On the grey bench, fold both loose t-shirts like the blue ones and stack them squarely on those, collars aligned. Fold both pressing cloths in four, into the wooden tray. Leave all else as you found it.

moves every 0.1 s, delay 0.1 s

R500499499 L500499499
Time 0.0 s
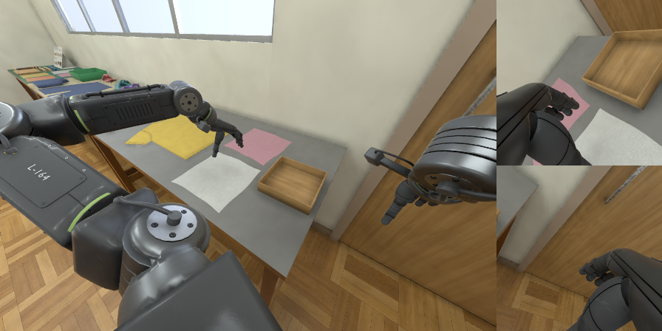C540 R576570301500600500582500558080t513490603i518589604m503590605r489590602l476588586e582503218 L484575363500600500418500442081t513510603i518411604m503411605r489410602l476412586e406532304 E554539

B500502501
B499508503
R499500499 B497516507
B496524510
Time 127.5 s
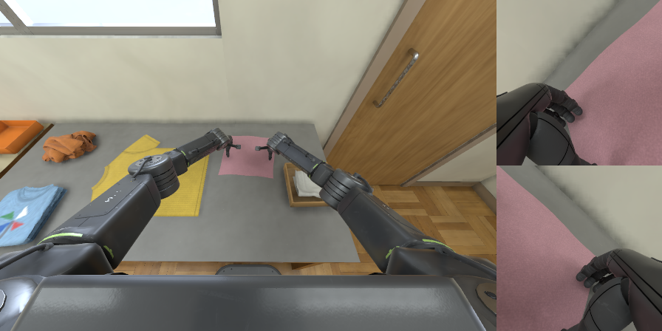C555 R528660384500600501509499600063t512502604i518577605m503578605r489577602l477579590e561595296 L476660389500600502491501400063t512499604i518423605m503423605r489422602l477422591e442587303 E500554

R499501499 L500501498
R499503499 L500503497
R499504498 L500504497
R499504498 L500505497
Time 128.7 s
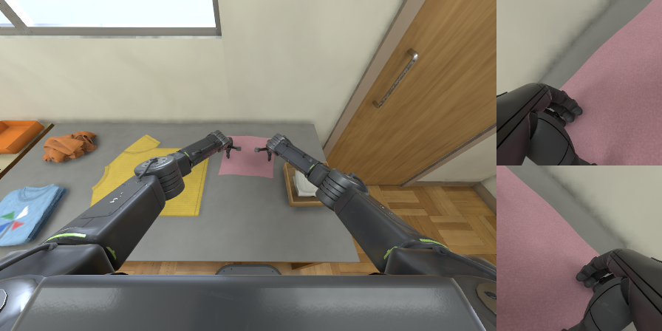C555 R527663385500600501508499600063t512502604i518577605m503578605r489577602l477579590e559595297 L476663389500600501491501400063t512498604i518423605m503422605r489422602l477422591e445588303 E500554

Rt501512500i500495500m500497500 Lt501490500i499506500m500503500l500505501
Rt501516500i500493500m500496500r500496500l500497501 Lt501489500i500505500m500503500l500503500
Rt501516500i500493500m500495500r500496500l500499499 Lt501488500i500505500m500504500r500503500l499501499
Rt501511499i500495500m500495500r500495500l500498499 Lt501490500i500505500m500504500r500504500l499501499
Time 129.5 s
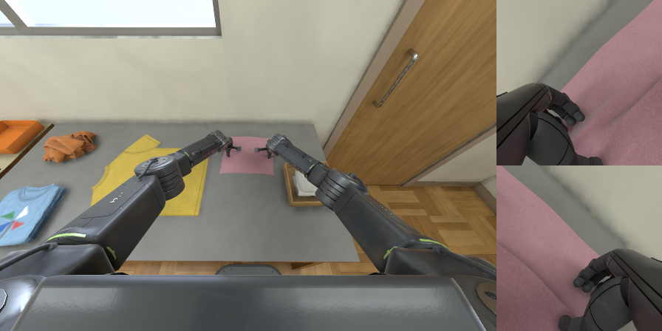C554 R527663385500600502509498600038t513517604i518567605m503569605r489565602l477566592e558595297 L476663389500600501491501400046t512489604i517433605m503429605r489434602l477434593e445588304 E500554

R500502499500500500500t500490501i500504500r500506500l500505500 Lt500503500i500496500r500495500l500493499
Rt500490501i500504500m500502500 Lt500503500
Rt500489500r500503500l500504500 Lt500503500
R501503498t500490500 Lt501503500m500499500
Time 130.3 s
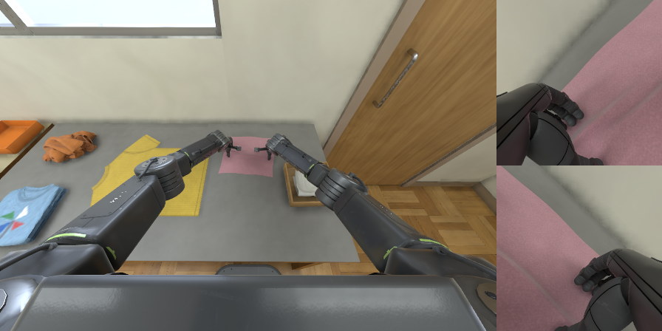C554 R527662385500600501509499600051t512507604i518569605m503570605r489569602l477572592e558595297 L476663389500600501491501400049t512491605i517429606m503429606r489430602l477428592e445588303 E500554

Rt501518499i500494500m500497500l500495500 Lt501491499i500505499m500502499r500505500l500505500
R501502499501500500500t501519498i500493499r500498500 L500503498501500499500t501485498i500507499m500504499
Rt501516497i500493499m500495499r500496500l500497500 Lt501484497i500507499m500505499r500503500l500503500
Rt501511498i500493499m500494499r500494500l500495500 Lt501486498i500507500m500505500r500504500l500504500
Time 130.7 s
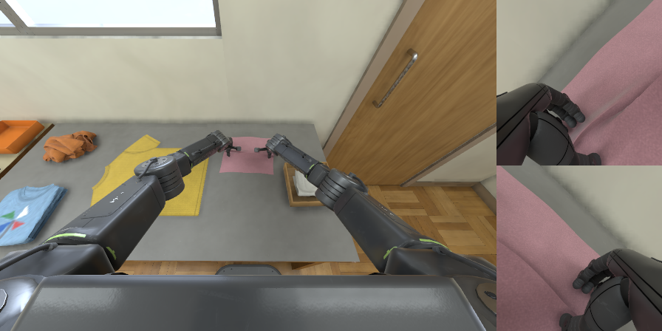C554 R527663385500600502509498600030t513522603i518563605m503568605r489566602l477567592e558595297 L476663389500600502491502400036t513483604i517436605m503432605r489435602l477433592e445588304 E500554

R500501499501500500500m500494500r500494500l500494500 L499501499501500500500t501490499i500506500m500506500r500505500l500505500
Rt500504500i500495500m500495500r500495500l500495500 L499501497501500500500t500493499i500506499m500506500r500505500l500505500
R500501497501500500500t500503500i500496500m500496500r500496500l500495500 Lt500494499i500507499m500506500r500505500l500505500
Rt500503500i500496500m500496500r500496500l500496500 L499501497501500500500t499509503i500500501m500501501r500502500l500501500
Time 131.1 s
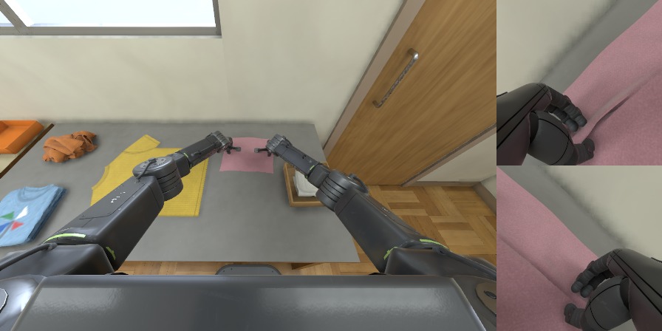C555 R527663385500600503509497600015t514531602i518557604m503560604r489558602l477560592e559596296 L476663389501600503491503400015t513469602i517443604m503440604r489441602l477439592e444588303 E500554

Ri500496499m500496500r500496500l500496500 Lt499507503i500497501m500499501r500502500l500502500
R501501498501500499500t500503499i500496499m500496500r500496500l500497500 Lt500501501i500500501m500500501r500503500l500503500
Rt500504499i500496499m500497500l500497500 Lt501493498i500505499m500503499l500504500
Rt500505499i500496500m500498500r500498500 L499501497501500500500t501490497i500507498m500504499r500503500
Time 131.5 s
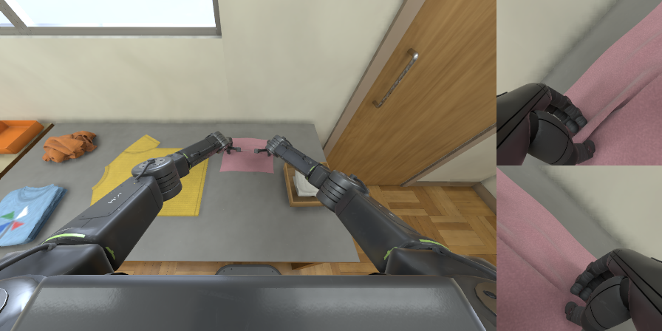C555 R527663385500600504508496600010t514532602i518554604m503556604r489554602l477556592e559596296 L476663389501600504491504401018t513471603i517442605m503440605r489444602l477442592e444588303 E500554

Rt500505499i500496500m500498500r500498500l500498500 Li500506498m500504499l500502500
R501500499501501500500t500505499i500496500m500498500r500498500l500498500 Lt500494498i500504499r500502500l500502500
Ri500496499m500497500r500497500l500497500 L500500498501500500500i500503500m500502500
Rt500504499i500496499m500497500 Lr500502500
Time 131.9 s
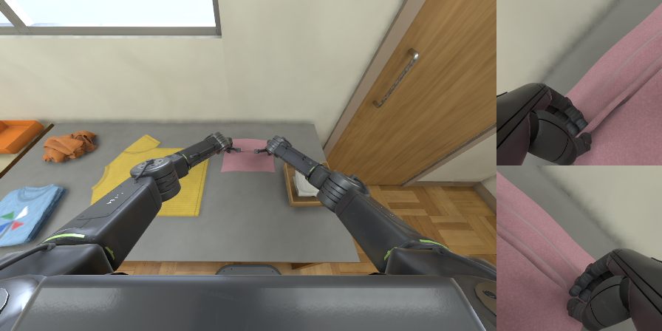C555 R527663384501600505509495599003t514536601i518551604m503554604r489552602l477553592e560596296 L476663389501600505491505401005t514463601i517448604m504444604r489446602l477445592e443589302 E500554

Rt500505498i500495499r500497500l500497500 Ll500501500
R500500498501500500500m500498500 L500500498501500500500t500497499i500504499m500502500r500502500l500502500
Lt500496499
Rm500498500r500499500
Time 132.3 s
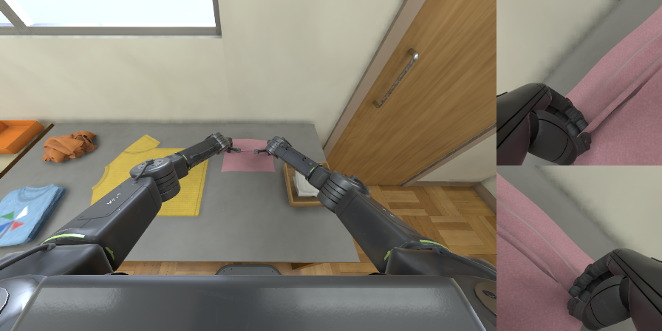C555 R527663384501600506509494599001t513537601i518550604m503551604r489549602l477550592e560597295 L476663389501600506491506401003t514463601i518449604m504446604r489448602l477447592e442589302 E500554

Rt501505499i499495499r500499500l500499500 Lm500501500
Rm500498499 L500500497501500500500t500496499i500504499m500501500r500501500l500501500
Rt501506498m500498499r500499500l500499500
Ri500494498m500497499r500498500l500498500 Lt500495498m500501500
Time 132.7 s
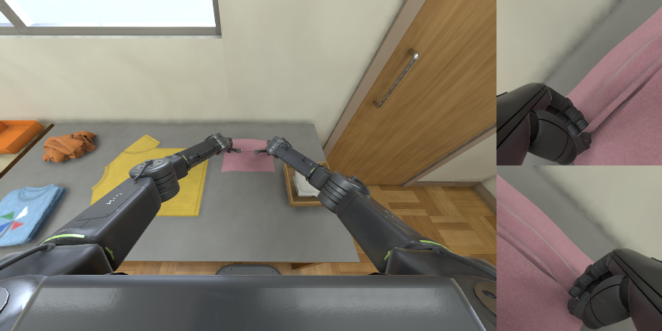C555 R527663384501600506509493599000t513537602i518550605m503551604r489548602l477549592e560597295 L476663389501600507491507401002t514463601i518448604m504447604r489449602l477448592e442589302 E500554

Li500505499m500501500r500501500l500501500
hold
Lm500501500
hold
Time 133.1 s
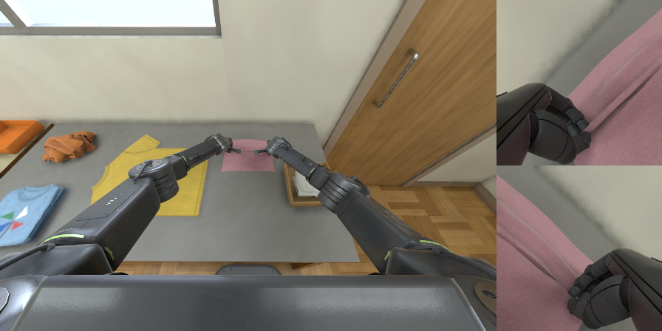C555 R527663384501600506509494599000t513537602i518550605m503550604r489546602l476548592e560597295 L476663389501600507491507401000t514462601i517449605m504448604r489451602l477449592e441589302 E500554

Lm500501500r500501500
Li499505499
Lt500495499l500501500
Lm500501500
Lt500495498i500506498
Lt500494498i500507498m500502500r500501500l500501500
L499500499
R501498499 L499498498
R501496499 L499495498r500501500l500501500
R501493499501500500500 L499492498t500493497i500507498m500502499
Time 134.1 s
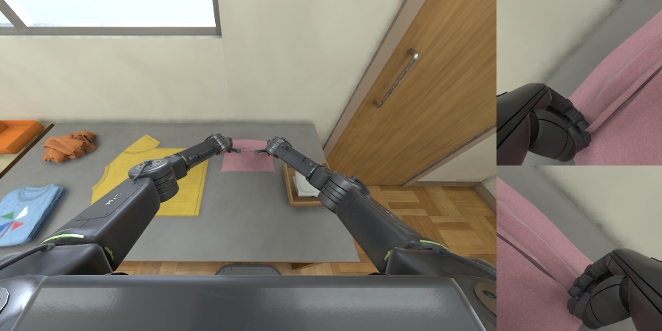C555 R527662384501600506509494599000t514537602i518550605m503550604r489546602l476548592e560597295 L476663389501600507491507401000t514461602i518450605m504450604r489452602l477450592e441589302 E500554

R500490499t500507497i499494498 L499489499r500501500l500501500
R500487499 L500487499r500501500
R500486499500500500500 L501486498i499507498
R500486499 L500485498e493492504
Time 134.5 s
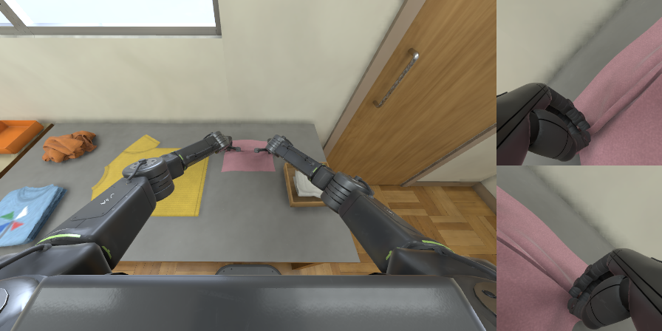C555 R527659384501600507509493599000t513538602i518549605m503549604r489546602l476548592e562597295 L476660389501600507491507401000t514461602i518450605m504451603r489453602l477451592e439588302 E500554

R500486499 L500485499l500501500
R500487499 L500486499
R500487499 L499488499
R501489499 L500489499
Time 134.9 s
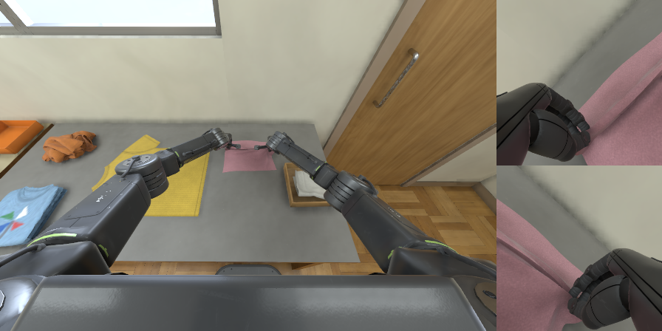C555 R527655384501600507509493599000t513538602i517549605m503549604r489546602l476548592e564596295 L476655389501600507491507401000t513461602i517450605m504451603r489453602l476452592e436586303 E500554

R500491499 L500491498
R500494499 L500494498
hold
hold
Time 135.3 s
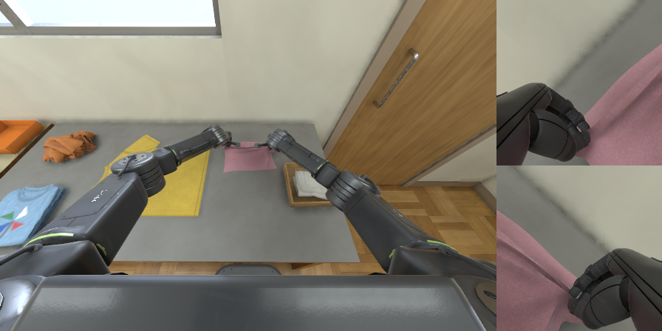C555 R527653384501600507509493599000t513538602i517549605m503549604r489546602l476548592e565595295 L476653389501600507491507401000t513461602i517450605m504451603r489453602l477452592e434585303 E500554

hold
hold
hold
L499499498
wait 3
R500496499 L500496498
R501493499 L500493498
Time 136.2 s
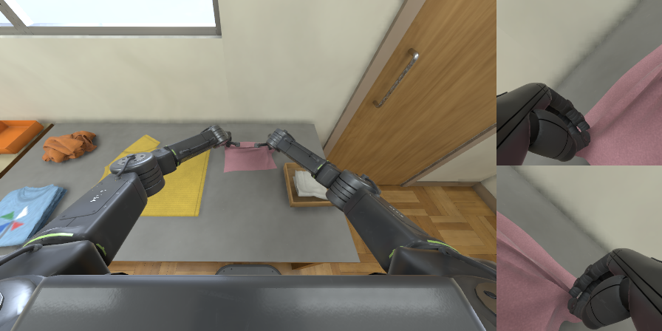C555 R527653384501600507509493599000t513538602i517549605m503549604r489546602l476548592e565595295 L476653389501600507491507401000t513461602i517450605m504451603r489453602l477452592e433585303 E500554

R501490499 L499489498
R500488499 L499487498
R500486499e504494504 L500484498
R500484498e505493504 L499483498
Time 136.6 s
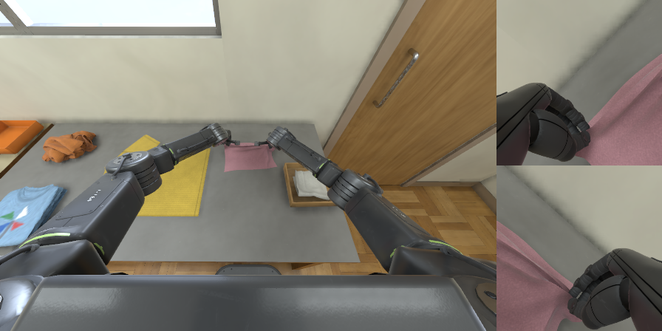C555 R527649385501600507509493599000t513538602i517549605m503549604r489546602l476548592e567594296 L476649388501600507491507401000t513461602i517450605m504451603r489453602l477452592e431583303 E500554

R500483498 L499482498
R499481499 L499481498
R499481499 L499480497
R499480499 L498480497
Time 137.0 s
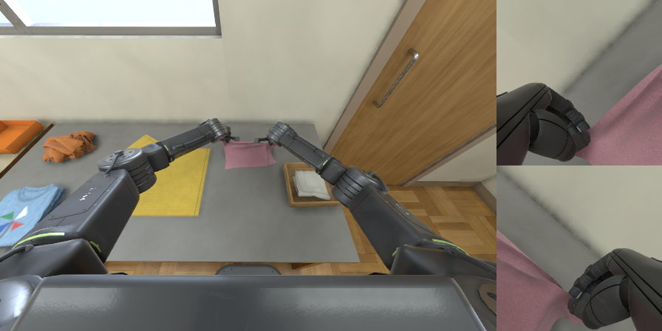C555 R527644384501600507509493599000t513538602i517549605m503549604r489546602l476548592e568593296 L476644388501600507491507401000t513461602i517450605m504451603r489453602l477452592e429582304 E500554

R499480499 L499480497501499500500
R498480499501499500500 L498480497
R498481498503498500500 L497481495503498500500
R497481497506497500500 L496482494505497500500e487494498
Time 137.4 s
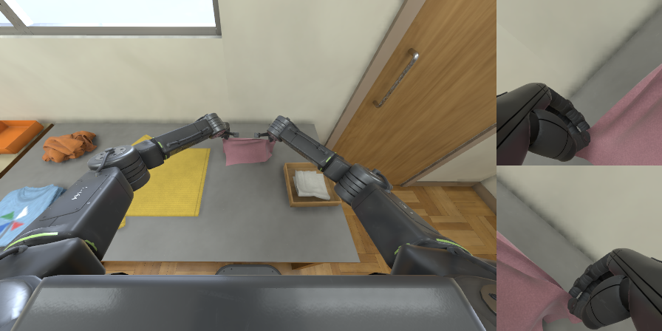C555 R526637384501600508508492599000t513538602i517549605m503549604r489546602l476548592e570591297 L475637388501600508492509401000t513461602i517450605m504451603r489453602l477452592e425579303 E500554

R496482497507496500500 L496483493506497500500
R495483496507496500500 L495484492507496500500
R495485497506497500500 L495485492506497499500
R496487497505497500500 L495486492506497499500
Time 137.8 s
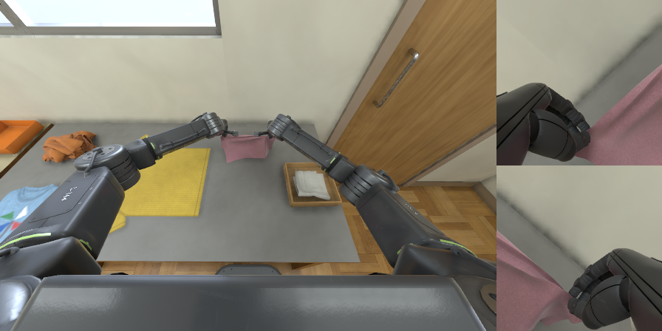C555 R525632384500599515504485599000t513538602i517549605m503549604r489546602l476548592e573591296 L474632386500599515495515401000t513461602i517450605m504451603r489453602l477452592e421578303 E500554

R496488497505497500500 L496488493505497499500
R496490497 L497491493
R498493498503499500500 L498494495502498500500
L499497497
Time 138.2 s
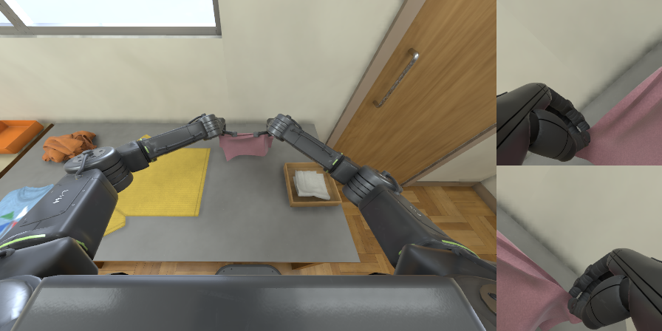C555 R524628384500598520501480598000t513538602i517549605m503549604r489546602l476548592e575591295 L472628384501598520499520402000t513461602i517450605m504451603r489453602l477452592e416578301 E500554

R500499499
hold
hold
hold
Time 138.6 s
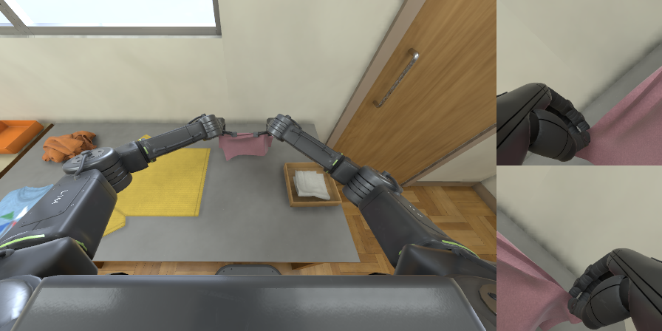C555 R524628384500598521501479598000t513538602i517549605m503549604r489546602l476548592e575591295 L472628384501598521499521402000t513461602i517450605m504451603r489453602l477452592e416578301 E500554

hold
hold
hold
R500502497501500500500 L500502497502500500500
R500505496503500500500 L500506496503501500500
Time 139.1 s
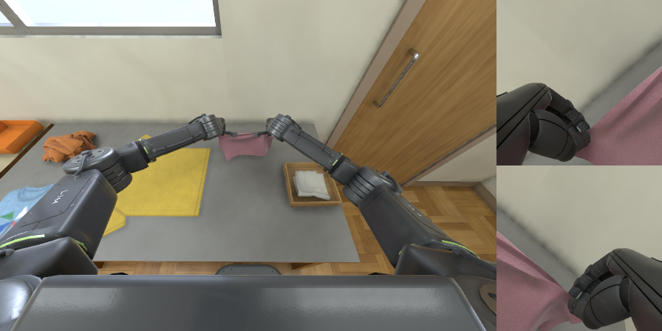C555 R523628384500598521501479598000t513538602i517549605m503549604r489546602l476548592e575591295 L472628384501598521499521402000t513461602i517450605m504451603r489453602l477452592e416578301 E500554

R501509495505500500500 L500509494505500500500
R501511494506500500500e504506494 L499511494506500500500
R501512493506500500500 L499512493506500500500
R501513491507500500500 L499513492507500500500
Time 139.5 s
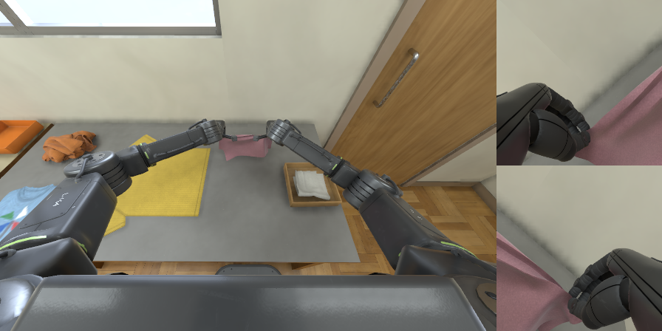C555 R524631383500597525501475597000t513538602i517549605m503549604r489546602l476548592e576593294 L472631383501597525499525403000t513461602i517450605m504451603r489453602l477452592e415580299 E500554

R501513490507500500500 L499513490507500500500
R501512489508500500500 L500512489508500500500
R501511487508500500500 L500511487508500500500
R500510486508500500500 L500510486508500500500
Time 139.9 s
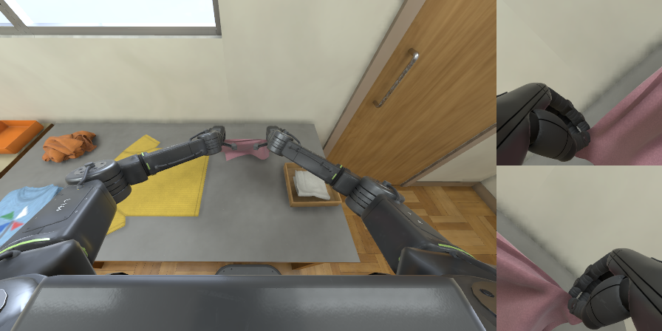C555 R524635380500594534501466594000t513538602i517549605m503549604r489546602l476548592e578597289 L472635380501594534499534406000t513461602i517450605m504451603r489453602l477452592e414586295 E500554

R500509484508500500500 L500509484508500500500e495510490
R500508482508500500500 L499508482508500500500
R500507479508500500500 L500506480508500500500
R500506477508500500500 L500506477507500500500
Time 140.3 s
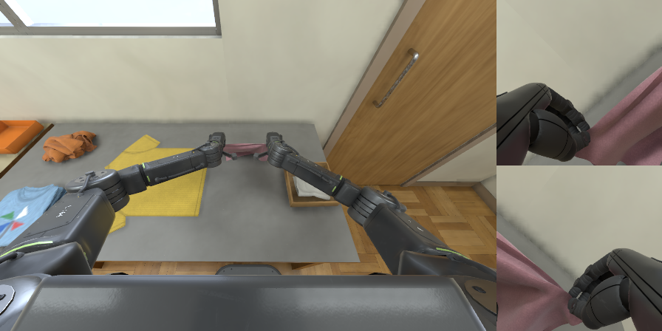C555 R524639375501591542501458591000t513538602i517549605m503549604r489546602l476548592e580602284 L472639376501591542499542409000t513461602i517450605m504451603r489453602l477452592e411589292 E500554

R500506476507500500500t501506498 L500506476508500500500
R500506475507500500500 L500506475508500500500
R500507475507500500500 L500507475507500500500
R501507475507500500500m500498500r500499500 L500507475506500500500
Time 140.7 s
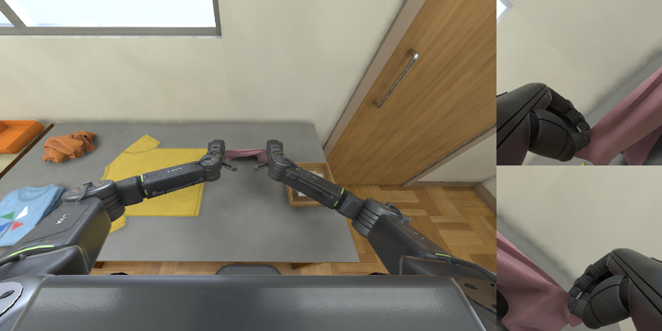C555 R523641368501587549501451587000t513538602i517549605m503549604r489546602l477548592e582606277 L472641368501587550499550413000t513461602i517450605m504451603r489453602l477452592e409594287 E500554

R501507475506500500500t501507497i500493498e508508485 L500507475505500500500e494508489
R501507476505500500500 L500507475505500500500e494507490
R500507476504500500500l500499500 L500507476504500500500
R500508476503500500500 L499508476504500500500
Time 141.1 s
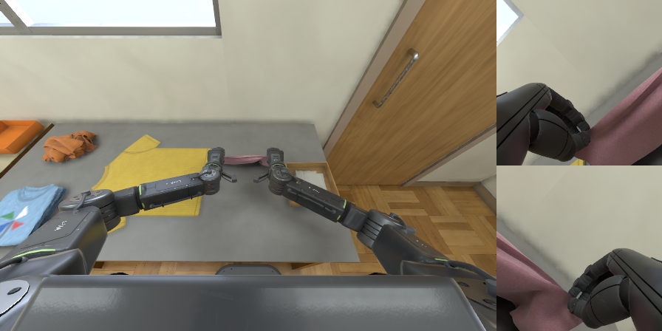C555 R524642361501584555501445584000t513538602i518549605m503548604r489545602l477548592e584608273 L472642362501584554499554416000t513461602i517450605m504451603r489453602l477452592e407596284 E500554

R500508476503500500500m501498499r500499500 L500508476504500500500
R500509476503500500500 L500509476504500500500
R500509477503500500500 L500509477
R500510478 L500510478502500500500
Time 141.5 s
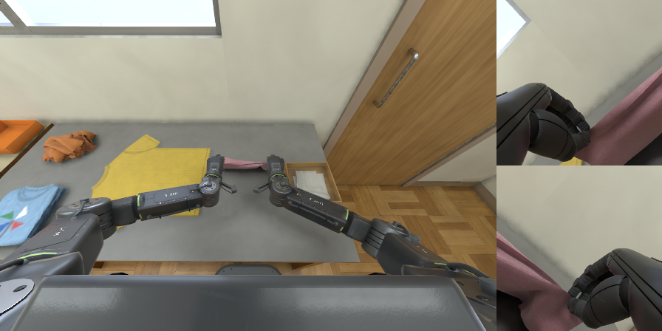C555 R523645353501581558501442581000t513538602i518549605m504548604r489545602l476547592e586611267 L472645353501581559499559419000t513461602i517450605m504451603r489453602l477452592e405599279 E500554

R500511479502500500500 L500511479
R501512479 L500511480502500500500
R500512479502500500500 L500512480e500505492
R500512480 L500512480e500504493
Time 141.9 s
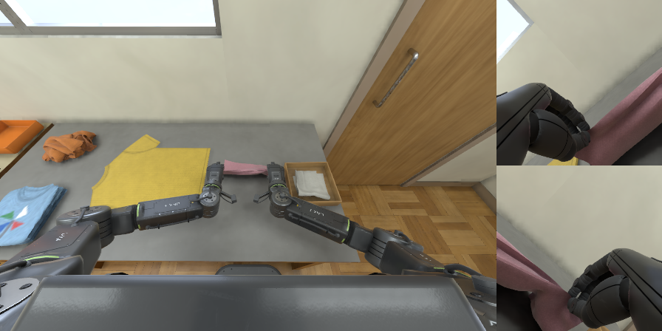C555 R523648347501580560501440580000t513538602i518549605m504548604r489544602l476547592e587612263 L472648347501580560499560420000t513461602i517450605m504451603r489453602l477452592e405601276 E500554

R500511481502500500500 L500512480501500500500
R500511481 L500511481502500500500e500508488
R500510482 L500510482e500510485
R500510482 L500509483e500511484
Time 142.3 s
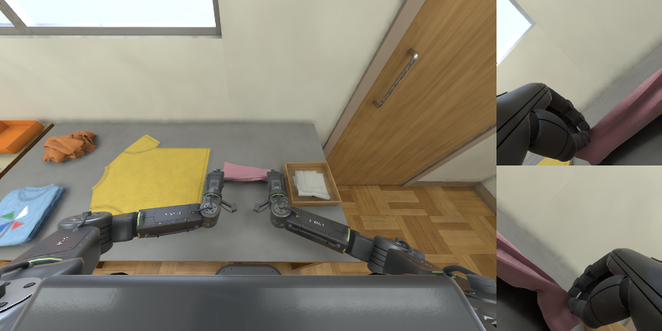C555 R523653341501579561501439579000t513538602i518549605m504548604r489544602l476547592e587614259 L471653341501579561499561421000t513461602i517450605m504451603r489453602l477452592e404603273 E500554

R500509483 L500509483e500510484
R500508484 L500508484e500509485
R500507485 L500508485e501508485
R500506486 L500507486e501507486
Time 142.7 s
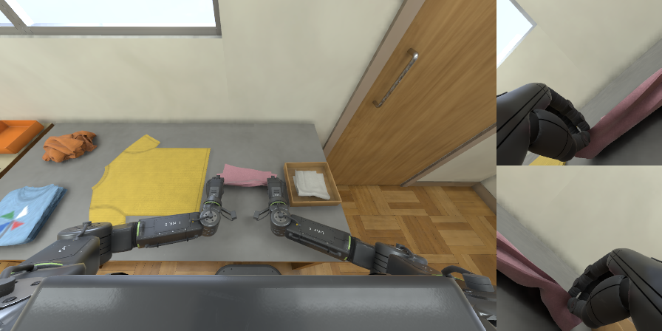C554 R523656335501579561501439579000t513538602i518549605m504548604r489544602l476547592e587615255 L471656335501579562499562421000t513461602i517450605m504451603r489453602l477452592e404607267 E500554

R501506487 L500507487e501507486
R501506488 L499506488e501507487
R501505489 L499504489e501506487
R500504491 L500504490e501505488
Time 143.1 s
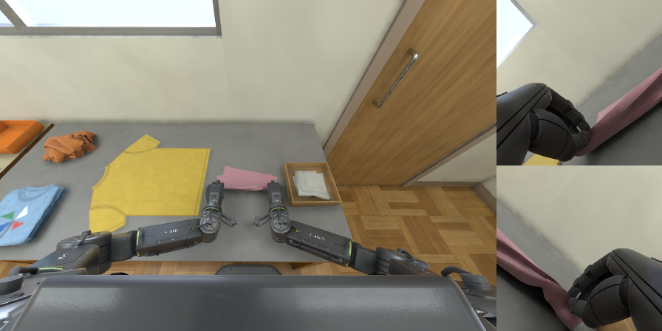C554 R523658331501579561501439579000t513538602i518549605m504548604r489544602l476547592e588615253 L471658332501579562499562421000t513461602i517450605m504451603r489453602l477452592e405608263 E500554

R500503493 Le501504492
hold
hold
hold
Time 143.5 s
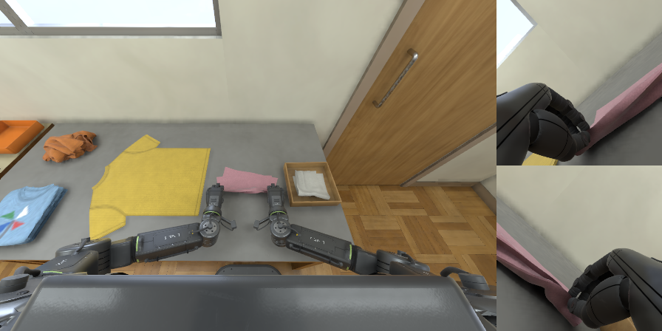C554 R523659329501579561501439579000t513538602i518549605m504548604r489544602l476547592e588615252 L471659330501579562499562421000t513461602i517450605m504451603r489453602l477452592e405610260 E500554

hold
hold
hold
hold
L500500500
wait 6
Rt500504499i499495499m500499500r500501500l500501500 Lt500497499i500505498m500500501l500499500
Rt500496502i499499500m499502501r500505500l500505500 Lt500506501i500501499m500498501r500496500l500496500
Rt499490502i500502500m499503501r500507500 L500499499t499512502i500498500m500497501r500495500l500494500
Rt499490502l500505500 Lt499513503m500497501r500495500
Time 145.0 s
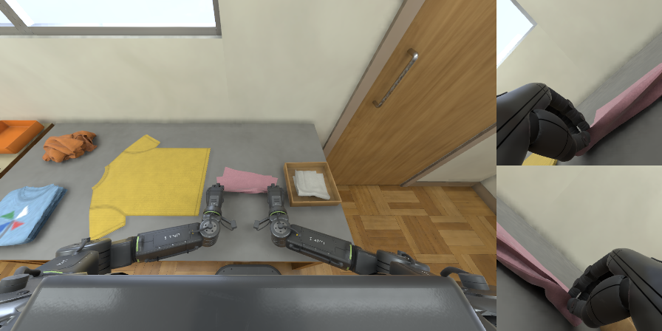C554 R523659329501579561501439579000t513537603i518549605m504548605r489546602l476548592e588615252 L471659330501579562499562421000t513462602i517450605m504451604r489453602l477451592e405610260 E500554

Lt500508502
Rt500496500i500503500m500502500r500503500l500503500 Lt500506501i500497501m500497501r500496500l500497500
Rt500497500m500503500l500503500 Lt500503500
L500499499m500498500
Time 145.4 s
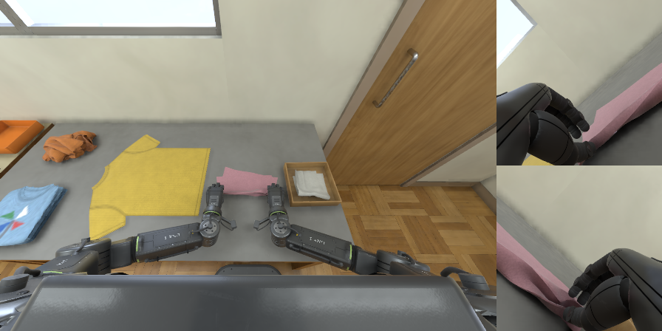C554 R523659329501579561501439579012t512527604i518552605m503552605r489552602l476554592e588615252 L471659330501579562499562421015t513474604i517447605m504447605r489447602l476445592e405610260 E500554

hold
Rt500497500i500503500m500502500r500503500l501503500 Lt500502500i500498500m500498500r500498500l500498500
Li500497500m500498500l500497500
Lt500502500m500498500
hold
R500499499t501498500i500502500m500503500r500502500l500502500 L500499499t500502500i500498500m500498500r500498500l500498500
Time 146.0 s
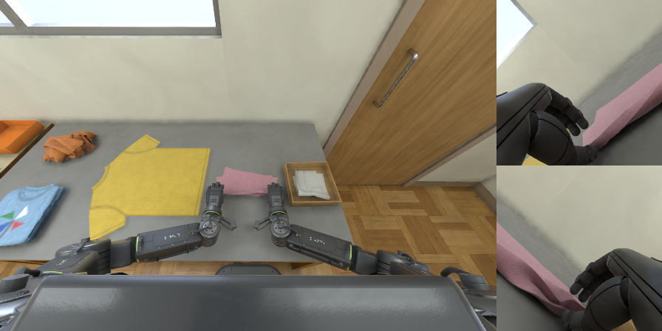C554 R523659329501579561501439579020t512523604i518556605m503555605r489556602l477558592e588615252 L471659330501579562499562421022t512478604i517443606m503444605r489443602l476442592e405610260 E500554

L500499498t500503500i500498500m500497500r500497500l500497500
R500498498t500497500i500503500m500503500r500503500l500503500 L500498495m500498500l500498500
R500498494t500497500i500503500m500503500r500503500l500503500 L500497490t500504500i500496500m500496500r500496500l500496500
R500497489t500497500l500503500e504498498 L500496486499500500500t500502500i500498500m500498500r500498500l500498500e497501490
R500496487499500500500t500496500i500503500m500503500r500503500l500503500 L499494488497500500500t500503500i500497500m500497500r500497500l501497500e496500491
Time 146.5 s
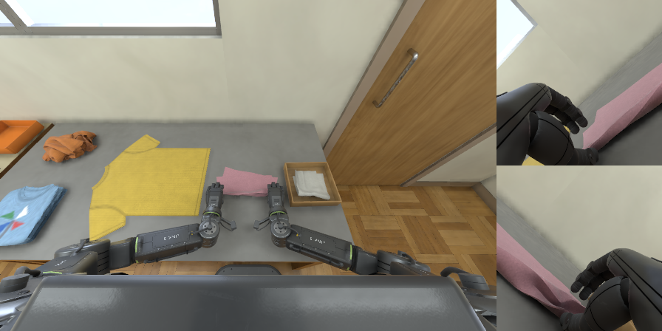C555 R523659328501579561501439579027t513520604i518559605m503559605r489560602l477561592e588615251 L471659328501579562499562421028t512481604i517440606m503440605r489439602l476438592e404610259 E500554

R501495489497500500500l500503500 L498493493494500500500
R502493494494500500500i500502500m500502500r500503500 L497492498491500500500t500503500i500498500m500498500l500498500
R502492498491500500500t500498500i500502500m500502500l500502500 L495491500490500500500r500499500
R504490500489500500500 L493490501489500500500i500499500m500499500l500499500
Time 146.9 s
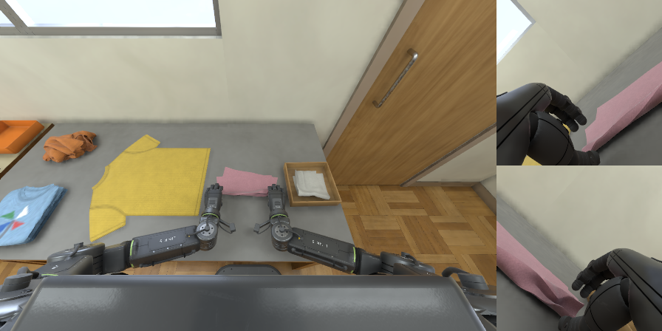C554 R523658325501581559501441581032t512517604i518561605m503562605r489562602l477564592e590614251 L471657326501582557499557418033t512483604i517438606m503438605r489437602l477436592e402609258 E500554

R505488501489500500500t500498500i500502500m500502500r500501500l500502500 L491488500490500500500t501501500i500498500m500499500r500498500l500498500
R507487500489500500500 L490487500490500500500m500499500
R507486500489500500500r500501500 L488486500490500500500t500502500m500499500
R509484501489500500500 L487485501490500500500m500499500
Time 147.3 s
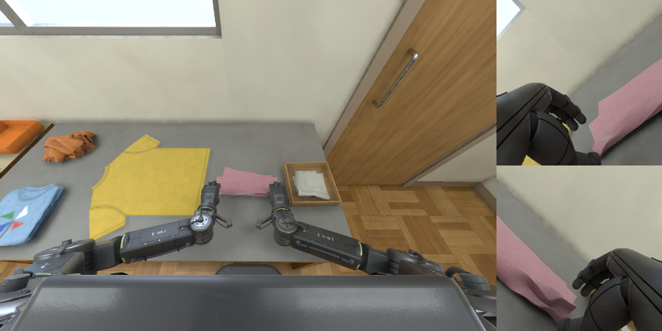C554 R525654325501588547501453588036t512515604i518564605m503564605r489564602l477566592e594612253 L468653326501589545499545411036t513485604i517436606m503436605r489436602l477434592e398604259 E500554

R509483501489500500500t500499500i500501500m500501500r500502500l500501500 L486484501490500500500i500499500m500499500r500499500l500499500
R510483501489500500500 L485484501490500500500t500501500m500499500
R511482501489500500500t500498500i500502500m501501500 L484483501490500500500m500499500
R511482501490499500500 L483483501491500500500
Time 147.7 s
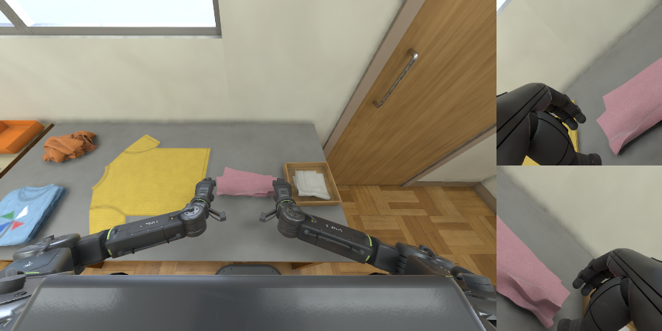C554 R528650325500593537501463593038t512514604i518564605m503565605r489565602l477567592e596609255 L464649326501593536499536407038t512486604i518435606m503435605r489435602l477433592e394600260 E500554

R511482501491500500500m500501500 L484484501492500500500
R508487501494500500500 L489488500494500500500
L494493500
hold
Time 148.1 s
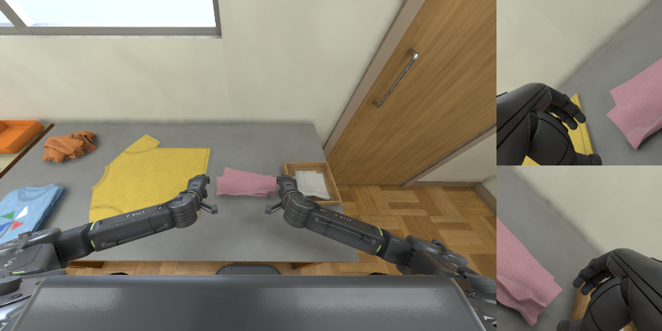C554 R531644325500596526501474596040t512513604i518566605m503566605r489566602l477567592e600605258 L458644326501596526499526404039t512487604i518435606m503435605r489435602l477433592e389594261 E500554

hold
hold
R498501502499500500500 L501501503499501501500
R496502505498500500500l500501500 L503502508497501501500
